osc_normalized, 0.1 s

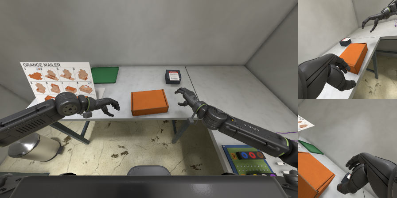R 476 -163 1020, 55 36 -75, 73 23 64, 50, tips 13 8 104, 17 70 105, 3 70 105, -11 71 102, -23 73 92. L 398 178 1001, -11 -34 -94, -84 53 -9, 29, tips 13 -18 105, 18 -59 105, 4 -60 105, -10 -60 102, -24 -61 92. Base. Head 0 52. Camera 128 0 1450, 62 0 -78, 0 -100 0

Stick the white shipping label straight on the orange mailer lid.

[0.108, -0.042, -0.023, -0.014, -0.070, -0.084, 0.21, 0.000, 0.037, 0.000, 0.000, -0.038, 0.000, 0.000, -0.031, 0.000, 0.000, -0.031, 0.000, 0.000, -0.038, 0.000, -0.002, -0.001, 0.001, 0.000, 0.000, 0.000, 0.29, 0.000, 0.000, 0.000, 0.000, 0.000, 0.000, 0.000, 0.000, 0.000, 0.000, 0.000, 0.000, 0.000, 0.000, 0.000, 0.000, 0.000, 0.000, 0.000, 0.000]
